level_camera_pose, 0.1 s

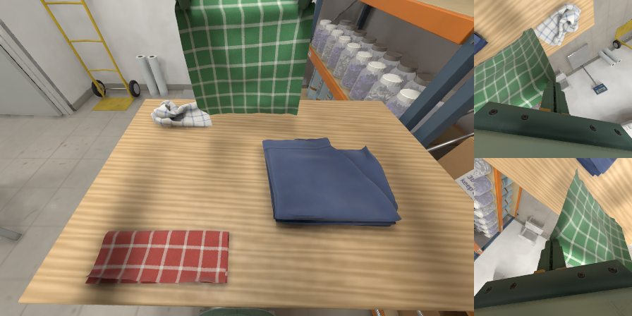R 137 62 463, -1 83 56, -67 41 -62, 2. L -109 64 466, 1 83 56, -68 -41 62, 2. Base. Head 0 50. Camera 1228, 0 77 64, 100 0 0
R534516366499583556433541438002 L473516366501583556432459562002 B500500500 E500500

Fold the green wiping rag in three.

R534513367500583556433541438002 L473514367500583555433459562000
